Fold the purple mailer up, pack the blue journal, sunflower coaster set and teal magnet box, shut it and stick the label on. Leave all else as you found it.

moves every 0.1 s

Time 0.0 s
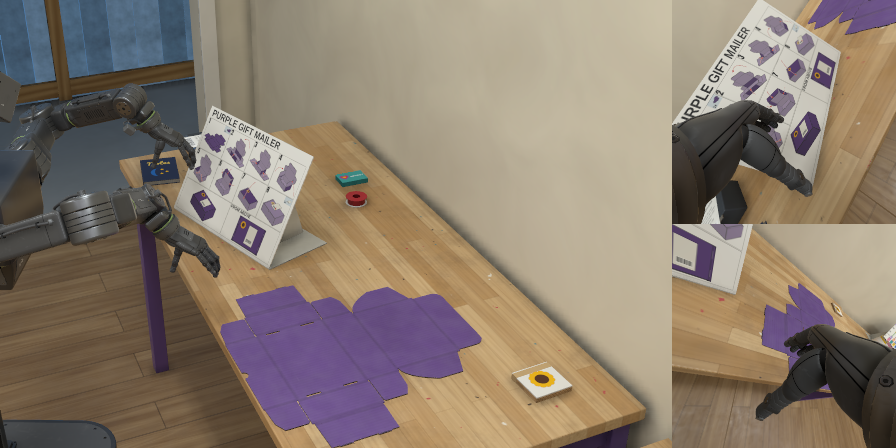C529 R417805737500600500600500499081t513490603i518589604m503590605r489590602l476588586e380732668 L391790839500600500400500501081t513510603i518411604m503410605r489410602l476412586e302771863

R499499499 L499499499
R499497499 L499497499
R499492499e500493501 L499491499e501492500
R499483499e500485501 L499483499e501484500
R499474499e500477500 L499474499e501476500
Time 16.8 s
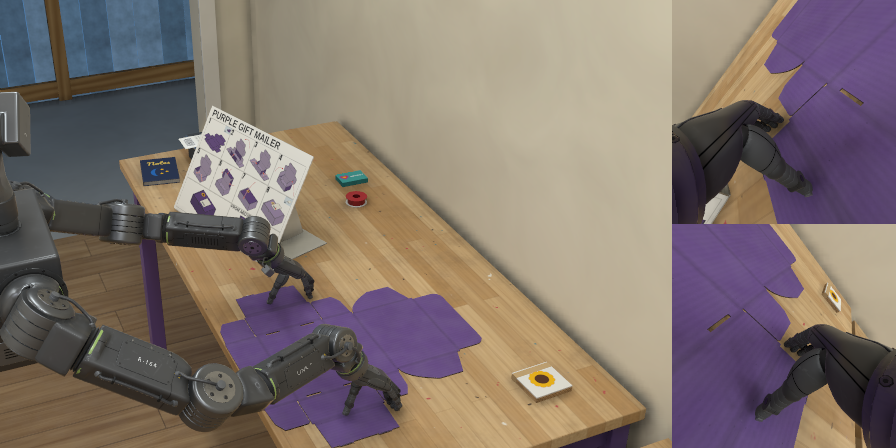C529 R515827643494599492591509541081t513489603i517588604m503590605r490591602l476588586e445772583 L471827740489599501409491459081t513511603i518411604m503409605r490409602l476412585e380772731

R472502490 L474502487
R467501488m501495501 L469501485m500505501
R466501487m501494502 L467501485
R466501488m501493502 L467501485m501507501
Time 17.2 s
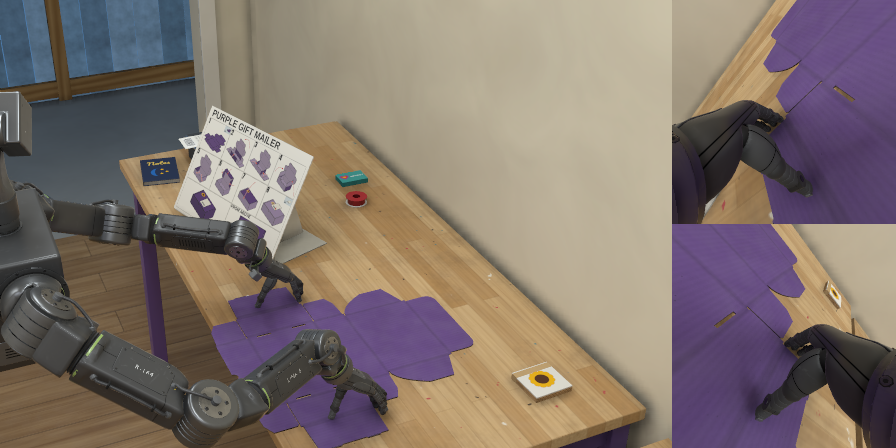C529 R507827640494599492591509541081t513489603i517589604m503594604r490591602l476588586e443774573 L464827736490599501409491459081t513511603i518410604m503407604r490409602l476412585e372774735

R466501488i501501500m500493502 L468501485m501506501
R466501488 L468501485
R466501488m500493501 L468501485m500505501
R466501488 L468501484m500505502
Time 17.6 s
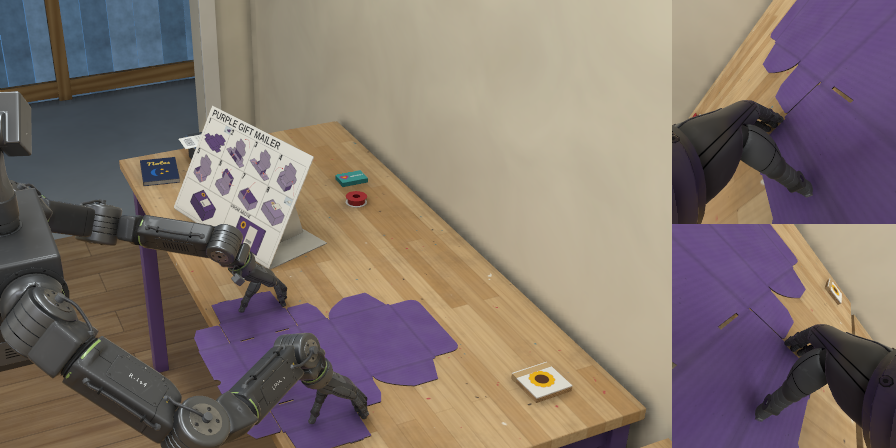C529 R498827637494599492591509541081t513489603i518591604m503591605r490591602l476588586e440776565 L456827732490599501409491459081t513511603i517410604m504410605r490409602l476412585e364776738

R466501488i500499500 L468501485
R466501488 L468501484
R466501488i500499500 L469501485
R467501489m500496501 L470501485
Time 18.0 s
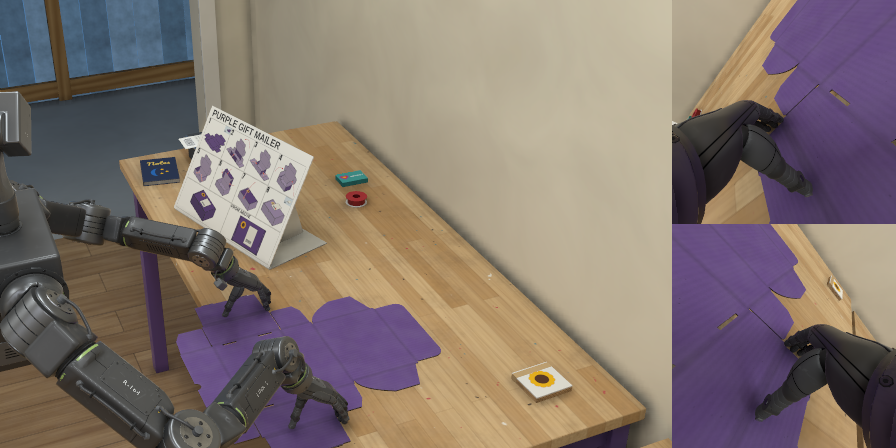C529 R489827633494599492591509541081t513489603i518590604m503589605r490591602l476588586e436777558 L447827727490599501409491459081t513511603i517410604m503410605r490409602l476412585e357777740

R475501491 L477501489
Rm500497501
hold
Li501501500
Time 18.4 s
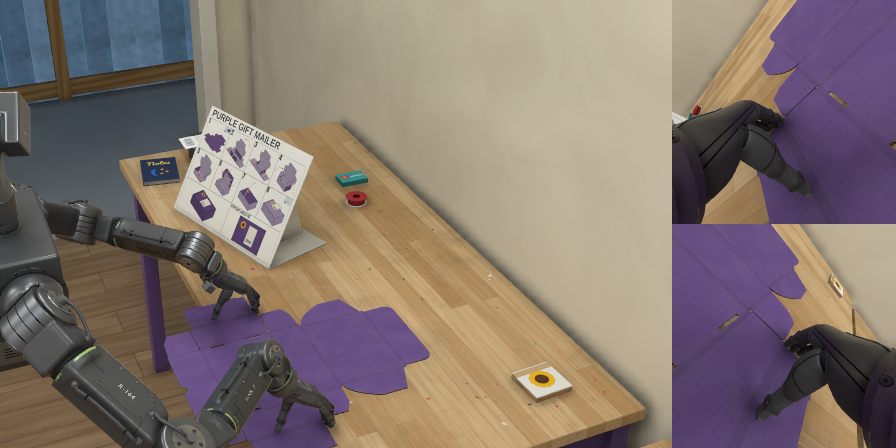C529 R482827630494599492591509541081t513489603i518589604m503589605r490591602l476588586e434777554 L441827724489599501409491459081t513511603i517410604m503411606r490409602l476412585e353777741

hold
hold
R502490499 L500492497499501501500m500503500
R507479499i500499500m501497501 L502484495m500502500r500501500
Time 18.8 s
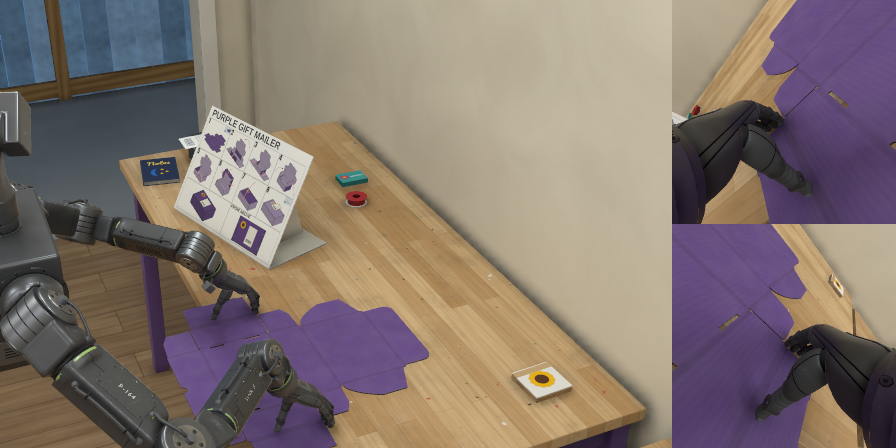C529 R482827630493599491591510541081t513489603i518589604m503589605r490591602l476588586e434777554 L440827724489599501409490459081t513511603i518411604m503411606r490409602l476412585e353777741

R511474499i500498501e510487501 L503483493500503501500t500496501r500505500l501503502
R513476499501501501500i500500501m500502499 L502487491500504500500t500499500m500498499r500501500l500500501
R513481498502501502500i500501500m500503499 L500494489501506500500m500498500r500499500e504496501
R513484498504501503500 L499497488501508499500m500499500r500498500
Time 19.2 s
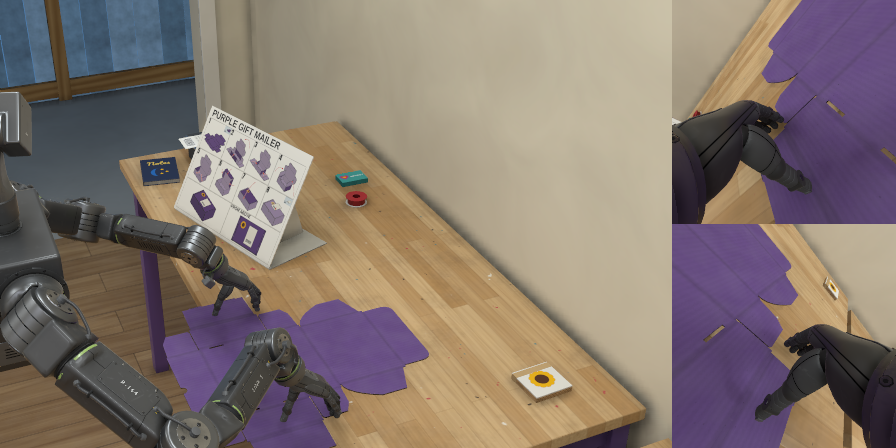C529 R486820630492599492591511540081t513489603i518589604m504588605r490591602l476588586e437773554 L441822721489599501408490463081t513509603i518411604m503411605r490411602l476413586e354776742

R514486499506501504500 L498499487501511499500t500501500
R514487499508501504500 L497499485501513499500i500501501r500501500l500499500
R514488499509502505500 L497499484502515499500
R514489499510502506500 L496500482502517498500t500499501m500501500r500501500
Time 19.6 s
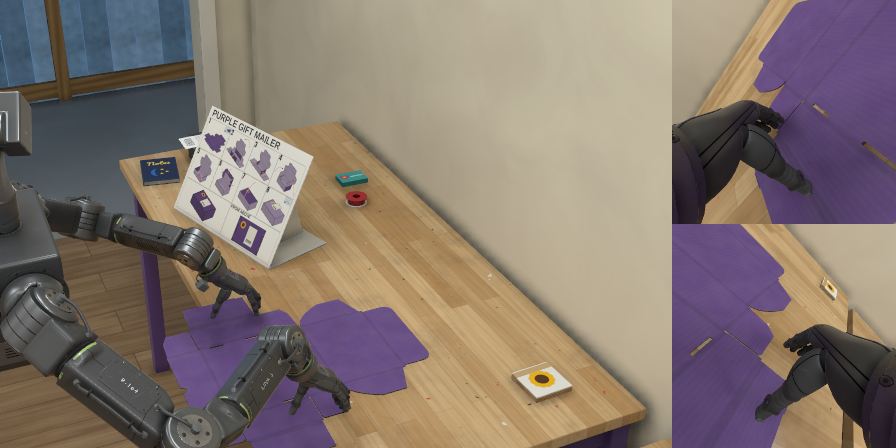C529 R490816630487599499591512540081t513489603i518587605m504590605r490591602l476588586e438771554 L441822717490599504404491474081t513510603i518411604m503411605r490411602l476413586e354775742

R514490499512502507500 L497500481502519498500
R514490499513503508500 L496500481502520498500i500501501m500501500r500501500
R514491499514503508500 L496500480502522498500m500501500l500501501
R514492499514503509500 L495499479503523498500t500499500m500499500r500501500l501500500
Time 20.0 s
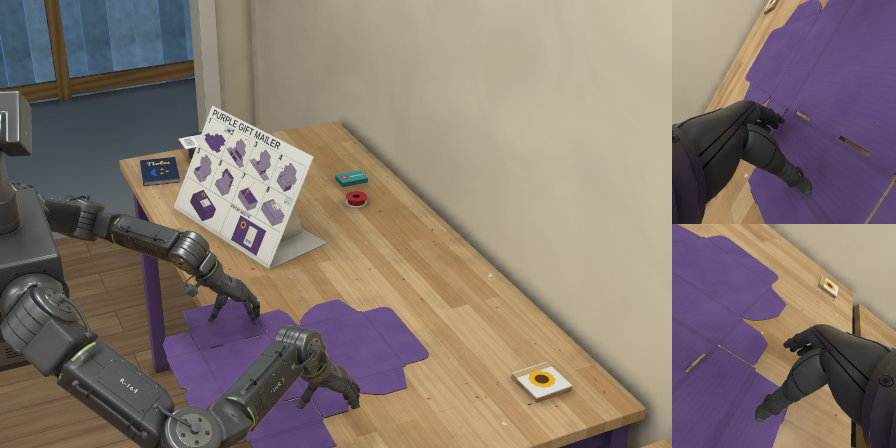C529 R494813631479597512591515539081t513489603i518587605m504590605r490591602l476588586e439770554 L441822712493599508400493495081t513509604i518413605m503412605r490412602l476413586e353775743

R513493500515503509500 L495499479503524497500m500501500l500501501
R513494500515503510500 L495499478503525497500t500498501i500501501m500502500r500501500
R512494500516504510500 L495500478503526497500t500495502i499503501m500501500
R512495500516504510500 L495500478504526497500t500499501i500502501m500502500r500501500l500501501
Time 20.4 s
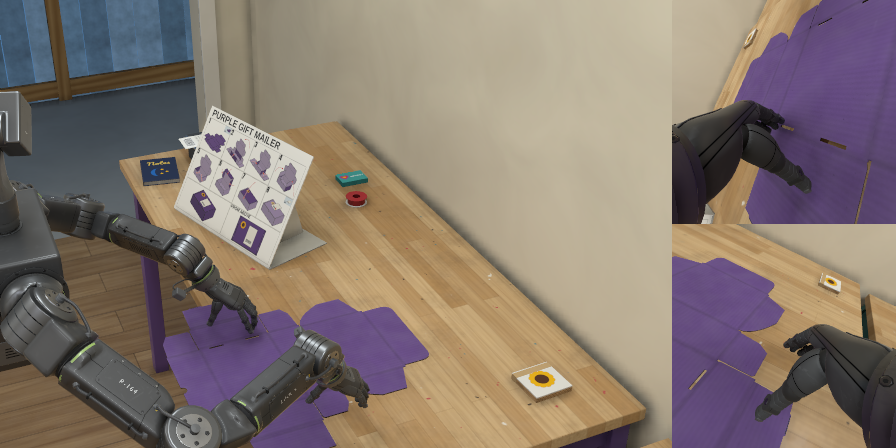C529 R498811631469591527590519539081t513489603i518587605m504590605r490591602l476588586e439771555 L440822705499599513402496521080t513507604i518414605m503413605r490413602l476414587e353774743

R512496500516504509500 L494500477504526496500t500498501i500502501m500501500
R511497500516504509500 L494500477504526496500t500493501i500503500m500503500r500501500
R511498500515504509500 L493500478504526496500t500499500i500498499m500501500
R510498501515504509500 L494500479504525496500t500496501i500499500m500501500r500501500l500501500
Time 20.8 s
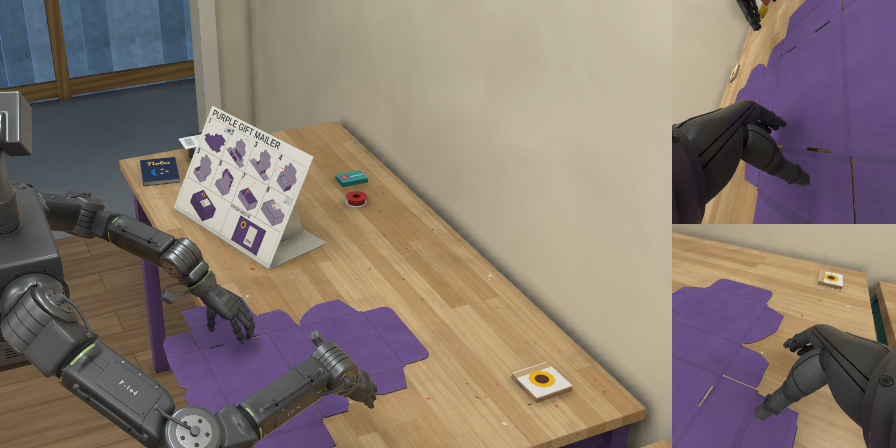C529 R502810632461581543589522539081t513489603i518587605m504590605r490591602l476588586e439772557 L439823698506598517412498547071t513501606i518420607m503415605r490414602l476416588e354773744

R509499502514503509500 L493500479504524496500t500504499i500495499
R509500502513503508500 L493500479504523495500t500499500i500496499m500501500r500501500
R508500502512504508500 L493501480504522495500t500494501i499500500m500502500
R508501502512504507500 L493501480504520495500t500502500i500500499m500500499r500501500
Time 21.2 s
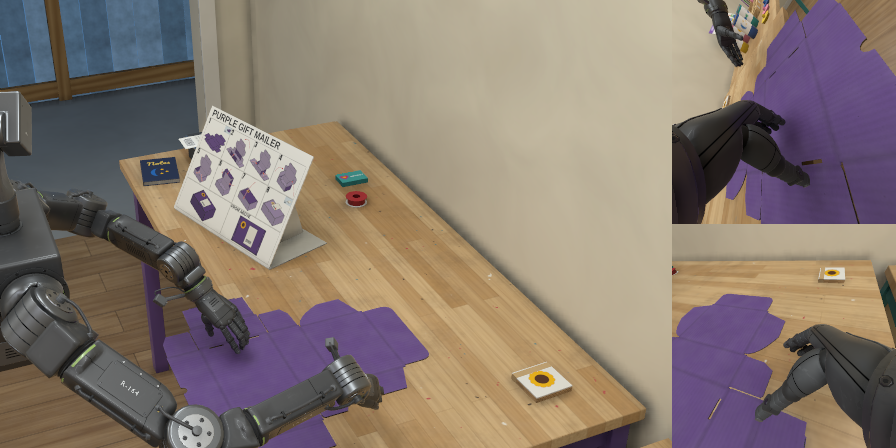C529 R505809633455570555588526539081t513489603i518587605m504590605r490591602l476588586e439774560 L437823692516597519426499567073t513501605i517416606m503416605r490415602l477419589e354772744

R507502502512504508500 L492501482504519495500t500498500m500501500
R507504503512504508500 L492500482504517495500t500505498i500498499e504497501
R507505503513505509500 L492500484504515494500t500501500i500496499e503498501
R507506505513506509500 L492501484503512494500t500495501i500499500m500503500r500501500e502499500
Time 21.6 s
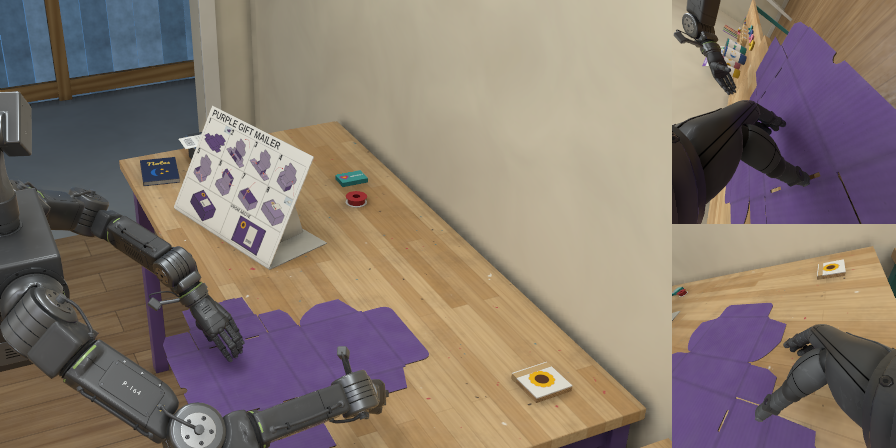C529 R507810634452558565587529539081t513489603i518587605m504590605r490591602l476588586e440775564 L436823686525595520440499580073t513503605i517418606m503417605r490416602l477419589e355772744

R507507505513506509500 L492501486503510494500t500502500i500499499m500499500e499502499
R506508506513506510500 L492502487503508493500t500497500i500499500m500501500e497504498
R506508507513505509500 L489506488503505493500t500492500i500501500m500502500
R505508508512505509500 L488512490504503492500t500484501i500503501m500505500
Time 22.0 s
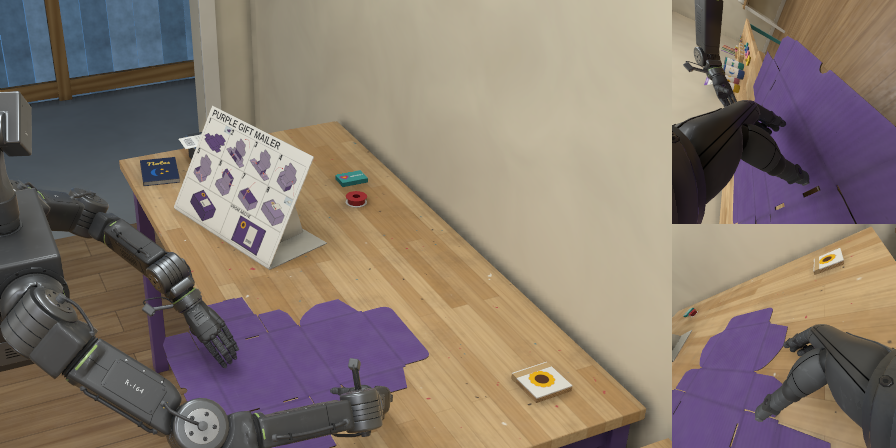C529 R510812636450543575587533538081t513489603i518587605m504590605r490591602l476588586e440777570 L434824682533592521448500585068t513499606i517418607m503418605r490416602l477419589e354773744

R504507510512505509500 L489516493504502492500t500486500i500504501
R504507511511505508500 L491518496504501492500t500511498i501496498m500497500
R503506511509505507500 L494517498504500493500i501495498
R502505513508504506500 L496515498504500494500i501495498
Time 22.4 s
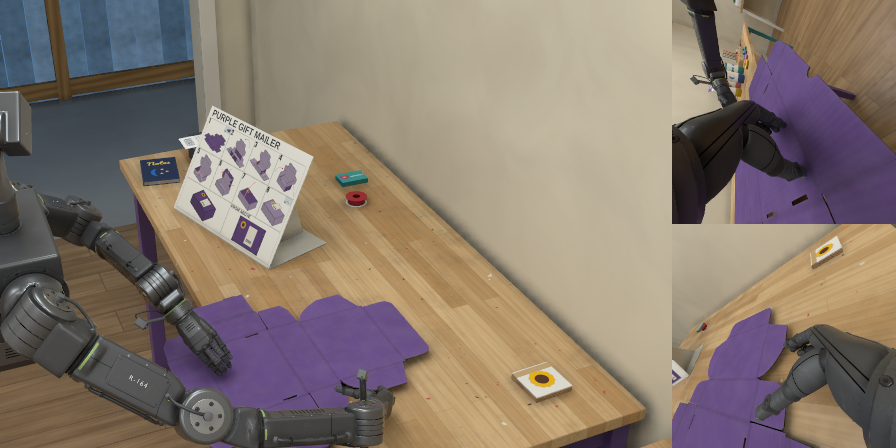C529 R511814640451529582585536538081t513489603i518587605m504590605r490591602l476588586e442776578 L431828681541588524449500586066t513498605i517420607m503419605r490416602l477418589e350777742

R500503516506503504500 L497511499i501495497
R498502521505503503500 L498507499502500497500i502494497
R492501530504502502500 Li502495496
R488500538503502502500 Li502496497
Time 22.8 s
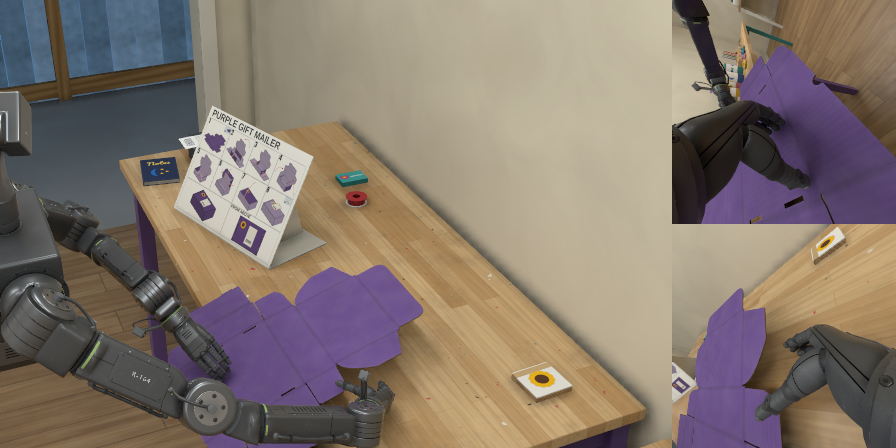C529 R511815646452522585585537538081t513489603i518587605m504590605r490591602l476588586e442776583 L431831680544586526449500586076t513504604i518416604m503417605r490416602l477418589e349779741

R486499539503501501500 L500500500
R487499534 L503496501i501499500
R491499523 L515484506502500497500i500501502
R495499513 L529473512503500494500i499503502
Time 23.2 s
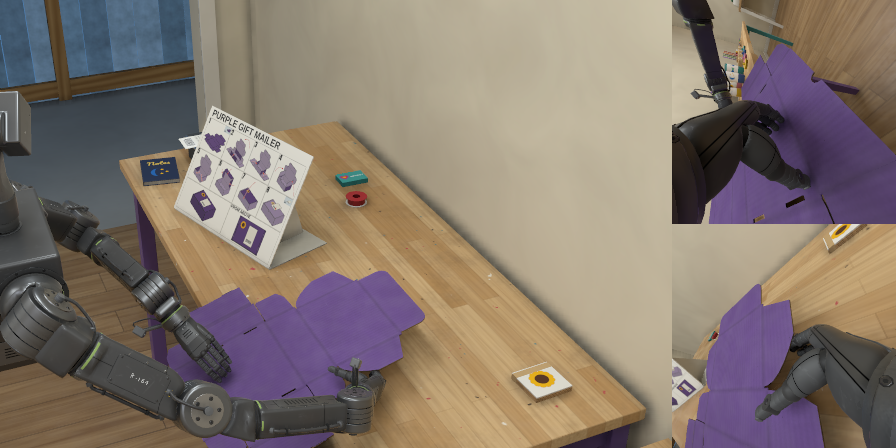C529 R508815656453520586585537538081t513489603i518587605m504590605r490591602l476588586e439780586 L431831681544586526449500586077t513505604i519413603m503417605r490416602l477418589e349779741

L540473516505500492500i499504502
R500498503i500503499 L544481518506500490500
Ri500504499 L535498514507500491500
R500497501 L522512509507500492500
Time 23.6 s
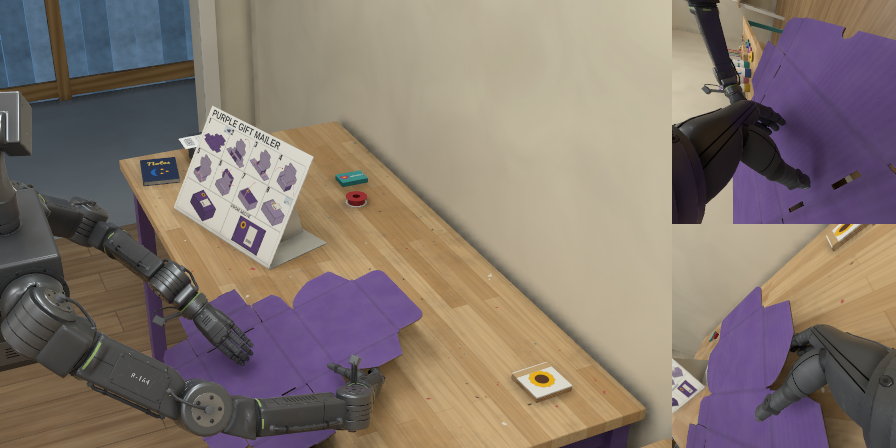C529 R507815658453519586585537538081t513489603i517589604m504590605r490591602l476588586e440780587 L445824686552580531449500586075t513505604i518417605m503417605r490416602l477417589e355777741

R500496500 L510520504506500494500
R498492499i501502499 L503522501505500495500
R490476495498499499500e495506471 L501519501
R481460490495497497500 Li502500501
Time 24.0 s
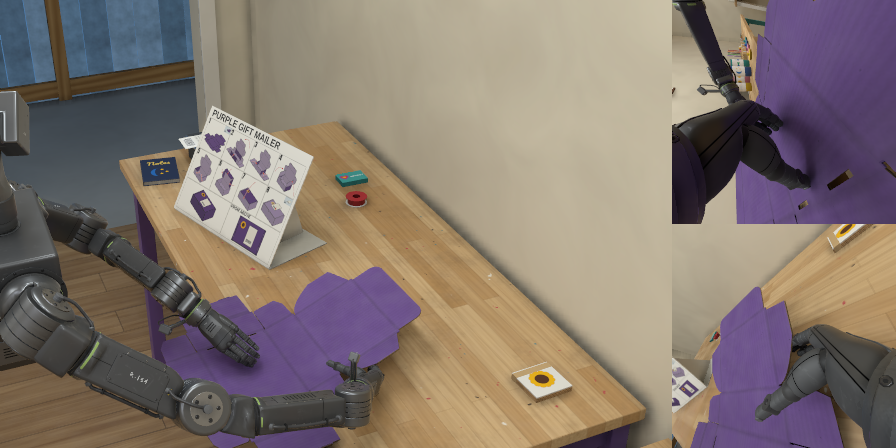C529 R507812658453520586585537538081t513489603i517589604m504590605r490591602l476588586e439780585 L447827687558574534449500586076t513505604i513416604m503417605r490416602l477417589e355780739

R469450485494493494500 Li505501501
R458450481494490492500 Li507501501
R450456478495486489500i502502499 Lt502499501i508502501
R445464475496484486500 Lt503499501i509502501
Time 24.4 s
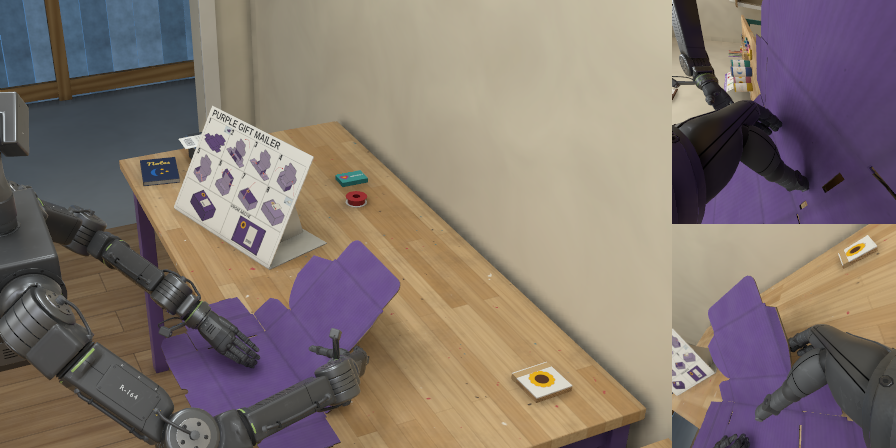C529 R496798652449529581585533541081t513489603i517590604m504590605r490591602l476588586e436781566 L447828687559574534449500586077t511506604i512416604m503417605r490416602l477417589e354781738

R442476473498483483500 Lt503498501i510502502
R441486471500484481500i502500500
R440496471499484480500i503499500 Lt504498501i511503502
R439504471498485480500 Li511503501
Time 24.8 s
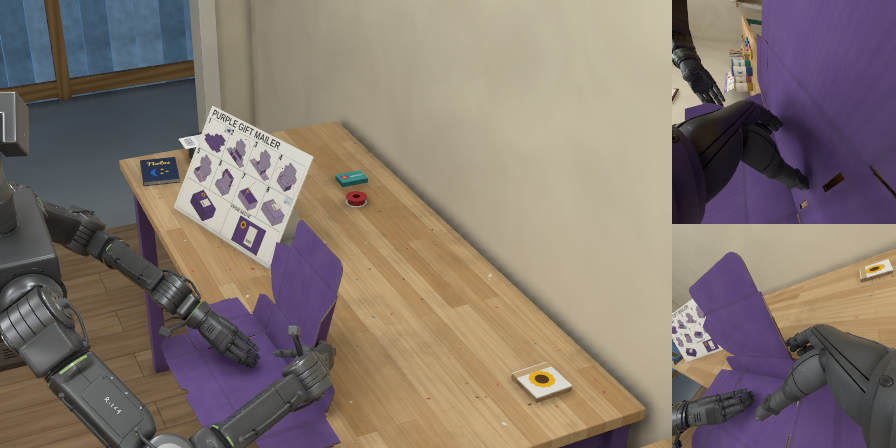C529 R479792643444541572582518554081t513489603i517591603m504590605r490591602l476588586e429781550 L447828687559573534449501586076t511505604i512416605m503417605r490416602l477417589e354781738

R438514471496485481500 Li512503501
R439522472495487483500i502499500 Lt503498501i509501501
R450524478495489487500i502499500 Lt501494501i506502501m500502500
R464520485496492491500i502499500 Lt501489501i504504501m500503500
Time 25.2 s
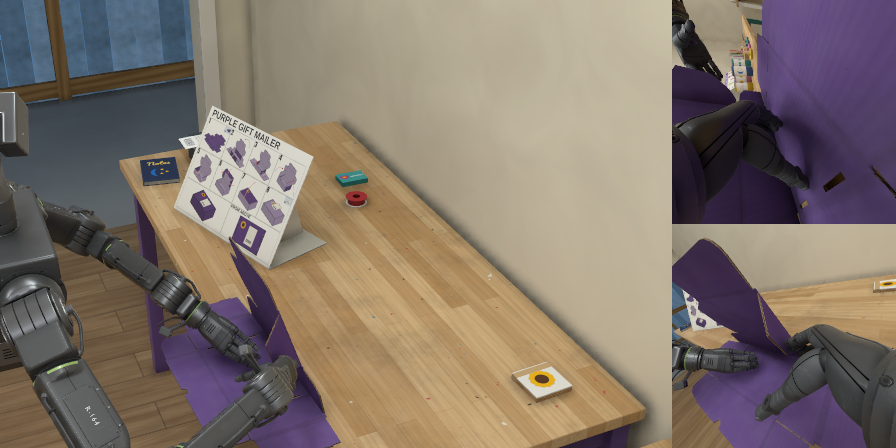C529 R461798633445555562577505563081t513489603i518590604m504590605r490591602l476588586e418779536 L447828687559573534449501586075t511505605i513416605m503417605r490416602l477417589e354781738

R479513492i502500499 Lt501484502i504507502m500504500
Ri501501499
Ri501502499 Lt504492501i506506502m501501501
R499502500i501502498 Lt504499500i506504501m501499500
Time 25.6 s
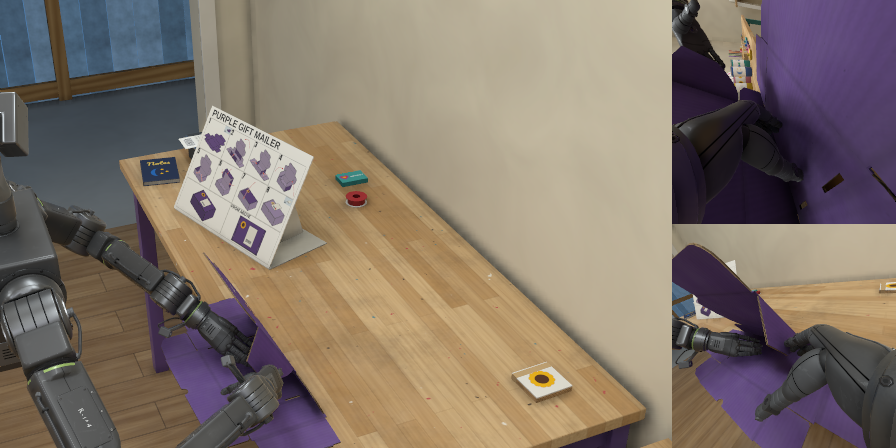C529 R456801631445559559575503566081t513489603i518589604m504590605r490591602l476588586e415779533 L447828687559573534449500586064t508495606i511417605m502420605r490416602l477417589e354781738

Ri501502498 Lt504502500i506503501
Ri501503498 Lt504503500i506502501m501499500
Lt504504500i506502501m501499500
Ri501503498 Lt504505500
Lt504506500i506501501m501498500
Ri501503498 Lt504505499
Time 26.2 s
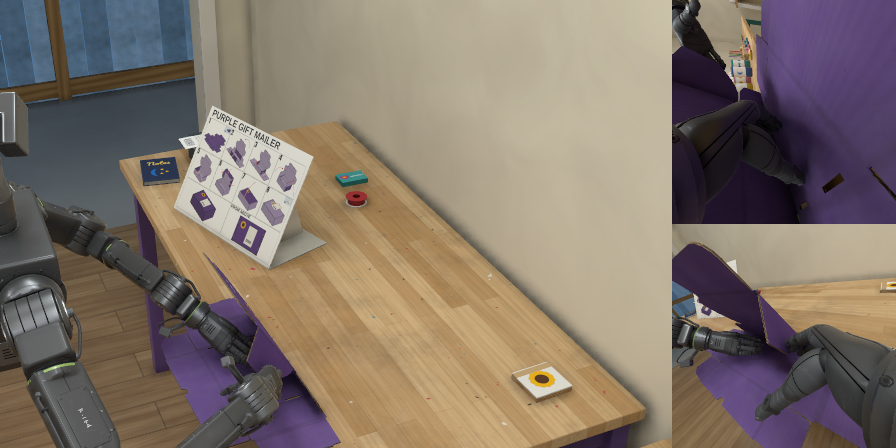C529 R456801631445559559575503567081t513489603i518591603m504590605r490591602l476588586e415779533 L447828687559573534450500586070t509500606i511416605m502419605r490416602l477417589e354781738

R503498503500500501500
R517488510501502504500 Lt504497500i506504501m501500500
R534478518501503508500i501502498 Lt504495501i506505501m501501500
R548474525501506511500i501502498 Lt504497501i506504501m501500500
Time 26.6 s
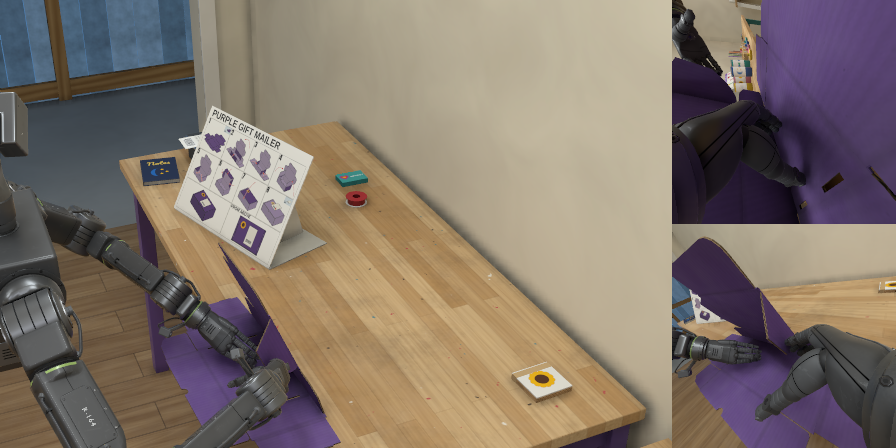C529 R461797634443556561576506565081t513489603i519591603m504590605r490591602l476588586e417779536 L447828687559573534449500586070t509500605i511416605m502419605r490416602l477417589e354781738

R556477530501507514500i500503498 Lt503499501i506503501
R561486535499509515500i500503498 Lt503500500
R564494539497511516500i500503498 Lt503501500i506502501m501499500
R564501539495512516500i500503498 Lt503502500
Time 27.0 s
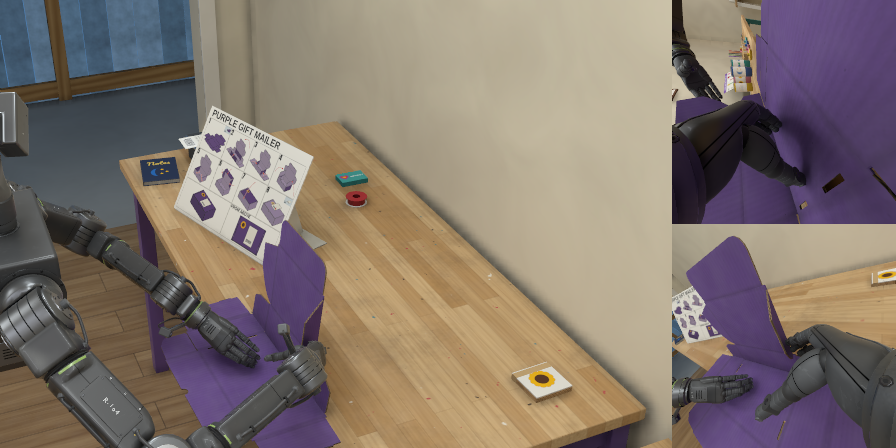C529 R476793643441548565579517559081t513489603i518592603m504590605r490591602l476588586e430780551 L447828687559573534449500586071t509500605i511416605m502418605r490416602l477417589e354781738

R562507536492513516500i500503498 Li506501501
R556520526490513516500
R547534514488512516500 Lt504502500
R531549500487509513500i501502498
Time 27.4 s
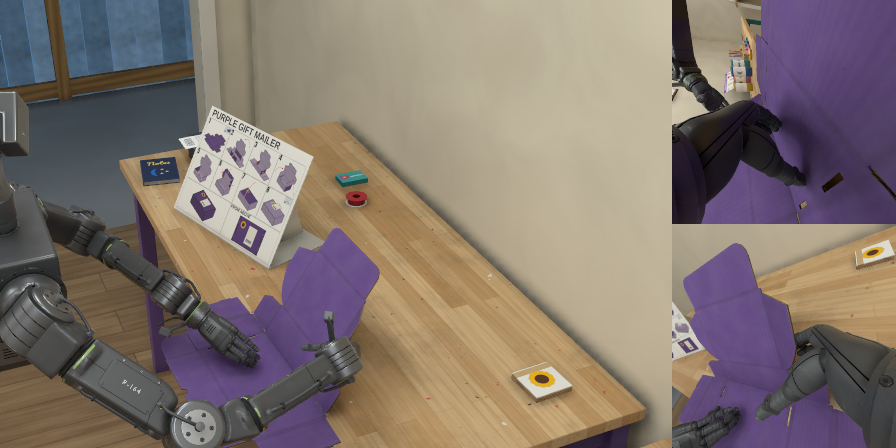C529 R495799652441544568581538545081t513489603i518592603m504590605r490591602l476588586e440777568 L447828687559573534450500586072t509501605i511416605m502418605r490416602l477417589e354781738

R514557488487505510500i500499500 Lt504501500i506502501
R494549480489502504500i500498501e494506492
R478534475491499499500e486509471
R469518476493497492500e481509457
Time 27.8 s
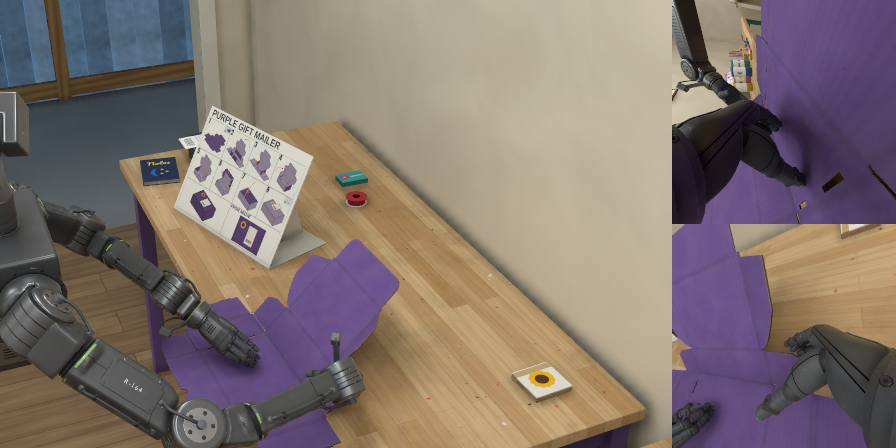C529 R494813647441549564580546539081t513489603i518589604m504590605r490591602l476588586e439778570 L447828687559573534450500586072t509501605i511416604m502418605r490416602l477417589e354781738

R465508479495496487500 Lt504501500
R466502484495495483500 Lt504502500
R468500487495494479500
R470500489494494478500i499498501
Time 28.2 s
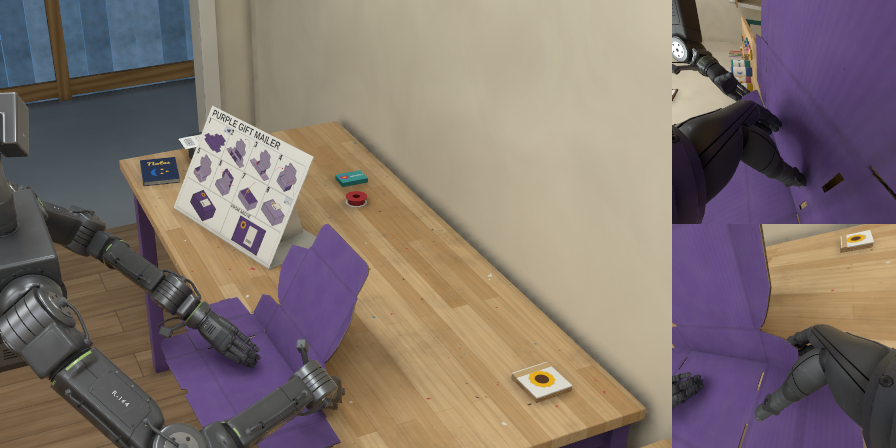C529 R484814641449563558586533540081t513489603i518591603m504590605r490591602l476588586e433780555 L447828687559573534450500586072t509501605i511416604m502418605r490416602l477417589e354781738

R472502490493494477500i499497501 Li506501501
R472504494492495478500
R471505499491496478500 Lm501499500
R470505508490496479500
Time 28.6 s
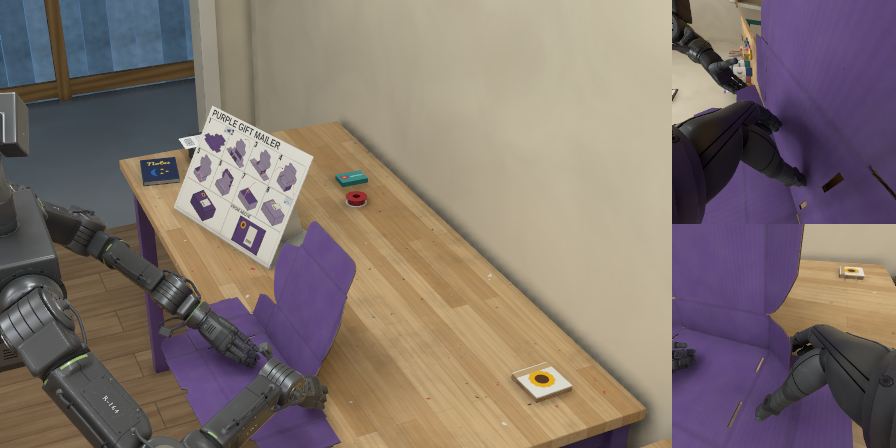C529 R476816638463578550589515542081t513489603i517589604m504590605r490591602l476588586e428779546 L447828687559573534450500586072t509501605i511416605m502418605r490416602l477417589e354781738

R470504517490497480500
R476503527491498483500
R481502533492499487500
R487501538493499490500
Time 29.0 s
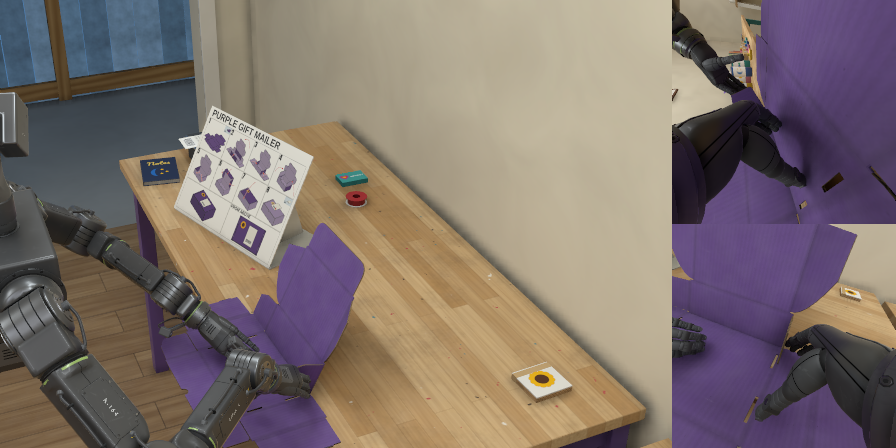C529 R469817645478588542590502543081t513489603i517589604m504590605r490591602l476588586e426782547 L447828687559573534450500586072t509501605i511416604m502418605r490416602l477417589e354781738

R491501539494500493500 L501509502502499503500
R493506537 L501509502502499504500
R495510532 L502509502501499505500
R498513524i501499500 L502509502500499508500
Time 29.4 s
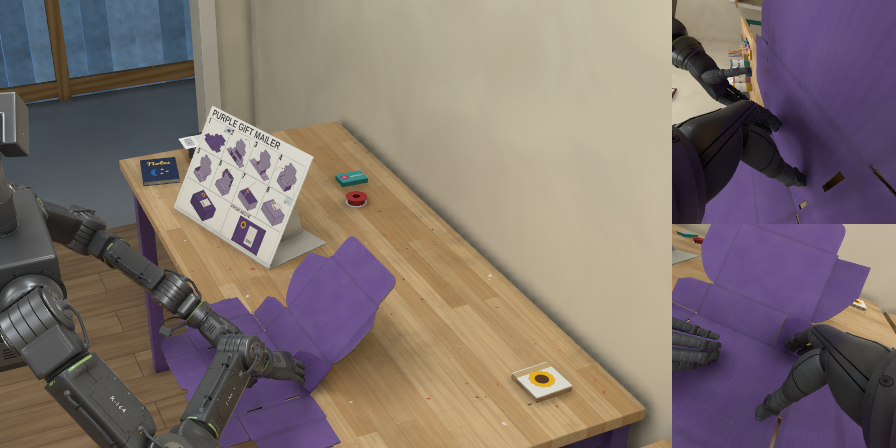C529 R466819656482591538590500543081t513489603i517589604m504590605r490591602l476588586e427787558 L447828687558575533450500586073t509502605i511415604m502418605r490416602l477417589e355780739

R500512517i502499500 L502509502498499510500
R501508509 L503509502496499513500
R500502500500499500500 L503509502495499515500i506502501m501500500
R493492481500498498500i501501500 L503509503495499516500
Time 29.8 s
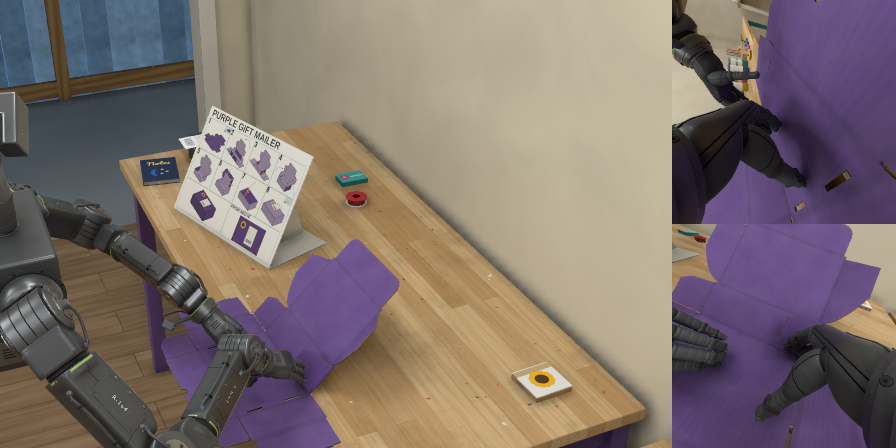C529 R466821659482591538590500544081t513489603i518588604m504590605r490591602l476588586e427789561 L447828687550582529450500586074t509503605i511415604m502418605r490416602l477417589e358777740

R484484464500496494500t500499500i500502500m500501500r500501499l500501499 L503509503495499515500t504500500
R473485455500494488500i500503499 L502510503495499515500
R463491456500492483500t500499499i499503499m500502499r500502499l500502499e473483443 L502510502496499515500
R454499464501491480500 L502510502495499515500
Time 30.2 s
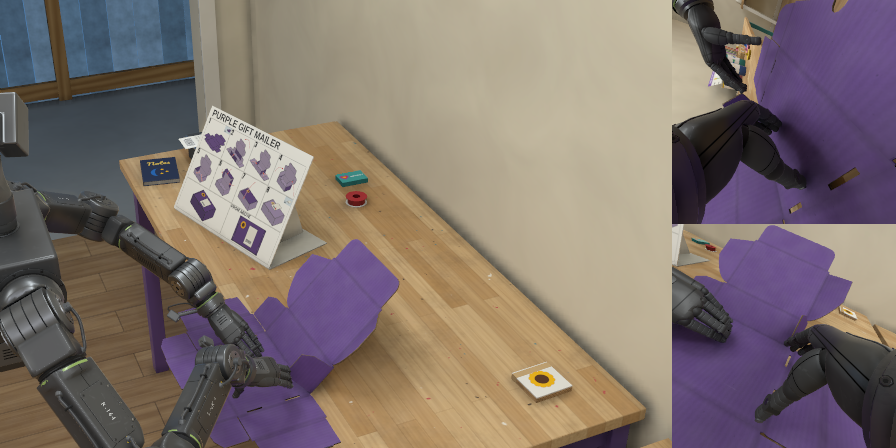C529 R460817647490592538587490548081t513488603i518590604m504591605r490592601l476589585e422786548 L448828687540589523449500586074t509503604i512415604m502417605r490416602l477417589e362773741

R448505472502491478500t500499499m500502499l500501499 L502511502495499515500
R443509478503492477500 L502511502495499515500
R440512482503493476500 L502511502495499515500t504500500
R439516485504494476500t500499499i500501499m500501499r500501499l500503498 L502512503495499515500
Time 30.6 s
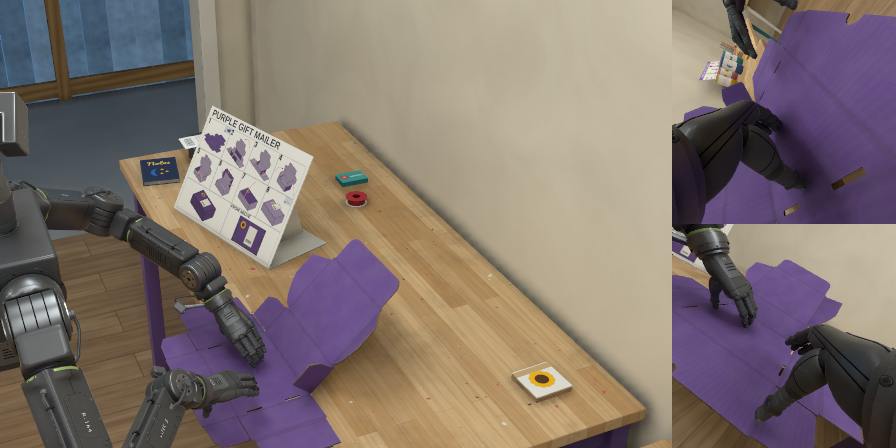C529 R445819639509591540578469554081t513487602i518592603m504592604r490592601l477588586e408785535 L448828688528595516449500586075t509503604i512415604m503417605r490416602l477417589e366770741

R440518489504495476500t501500500i500499500m499500500r500500499l500502499e426511482 L501512502495500515500
R443520492505495476500t501498499i500501499m500501499r500502499l500503498 L501513502496500514500t504500501
R447522496506496477500t500496498l500503498 L501513502496500514500e514497494
R454524499506497478500t499498499i500506497m500502499 L500513502497500512500
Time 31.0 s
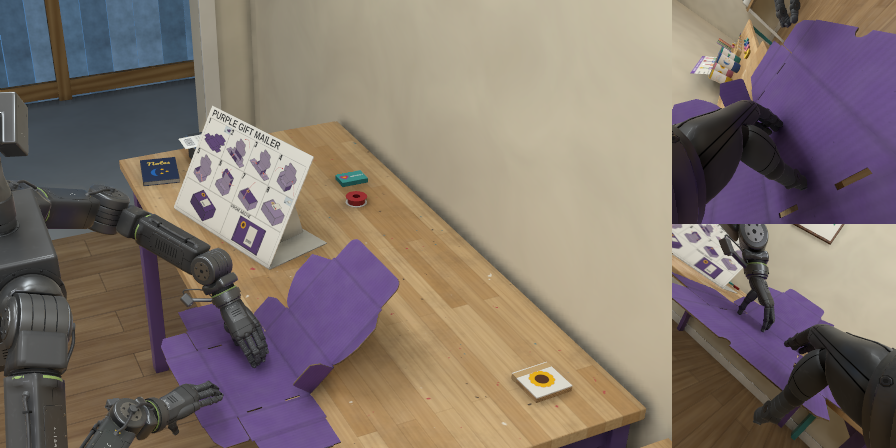C529 R428824636529583547565447554081t514486601i518589604m504593603r489594600l477591584e385789530 L449828688516598509449500586075t509504604i513416605m503418605r490416602l477417589e369768740

R459526500505498480500e404509521 L499514502498500510500
R463531500504499482500 L499514502499500509500
R466538502504499483500 L498514502499500508500
R472543506507498484500 L498514501499500508500
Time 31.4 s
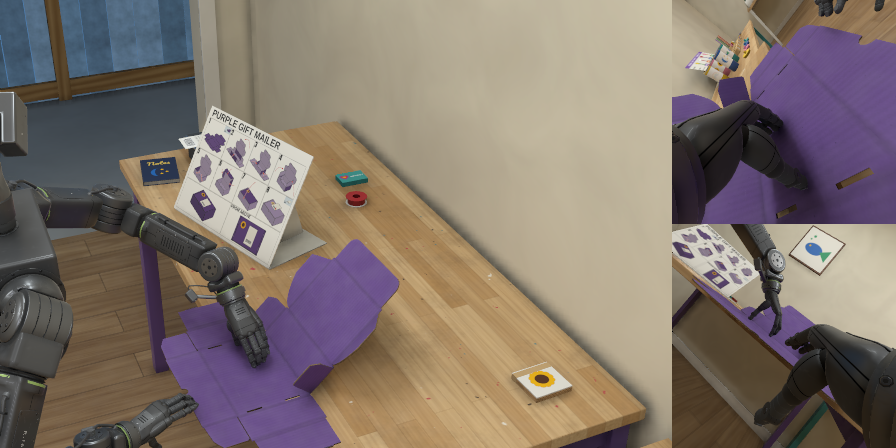C529 R416834636547572552551430551081t512485601i518591603m503595602r489595600l477593583e362791535 L449828688508600505449500586075t509503605i514415605m503417604r490416602l477417589e372767739

R487542515509497485500 L498514501
R503538522509497489500e530526527 L498514501
R514524526506498493500 L497514501501500504500
R519508524 L497514501
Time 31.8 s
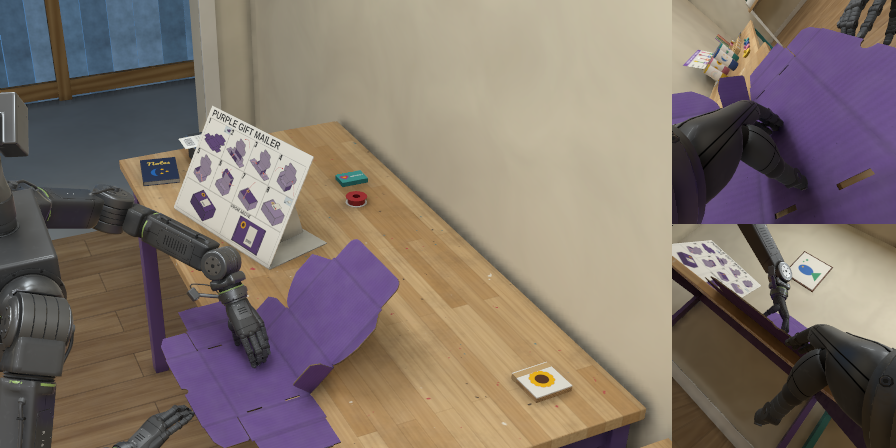C529 R416844642554560559541420545081t513485601i518592603m503595602r489595600l477593583e371798541 L449828688506600504448500586075t510504605i515416605m504418604r490416602l477417589e372767739

R516487518499500501500
R512473511496502504500l499501499
R512465510492504508500m500501500r500501499l499501499e451497513
R512464511489506512500m500503500r500502499e415496539
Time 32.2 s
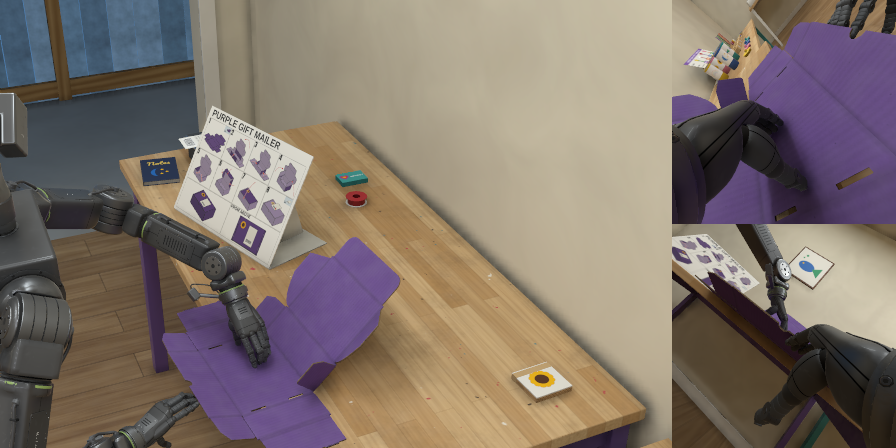C529 R419837645553564555545423546081t513485601i518592603m503591603r490593600l476593582e367799544 L449828688506600504448500585075t509504604i515415605m501418604r490416602l477417589e372767739

R516460509491507510500l500501499e426498541
R514467506491506510500m500505499r500503499e472501518
R512475505491505510500
R510482505489505513500m500506498l499502498
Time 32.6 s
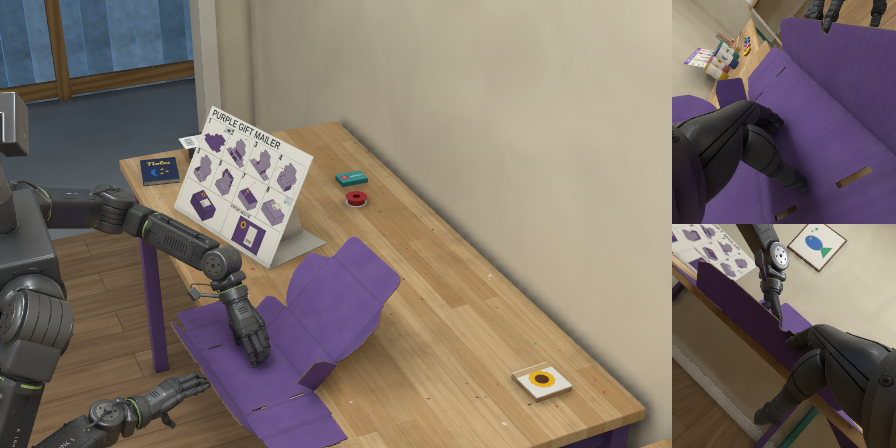C529 R423827647550574544556433549081t513485601i518592603m504592604r490594600l477591584e353800551 L449828688506600504448500585075t510504605i516414605m501418604r490416602l477417589e373767739

R512483507487505516500m499506498l499503498
R517483510485505518500r499503499
R523484513484503520500
R528488515484500520500m498504499l499500500
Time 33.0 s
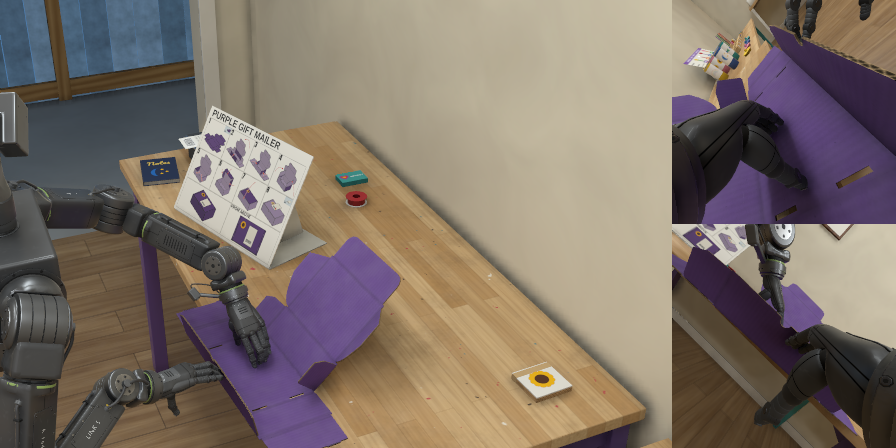C529 R427823649540586531568449553081t513485601i518592603m504595603r490594600l476593582e369804552 L449828688506600504448500585075t510504605i516415605m501418604r490416602l477417589e372767739

R533495515485496519500l500499500
R532499513487494516500m499502499l500499501
R524501509491495511500
hold
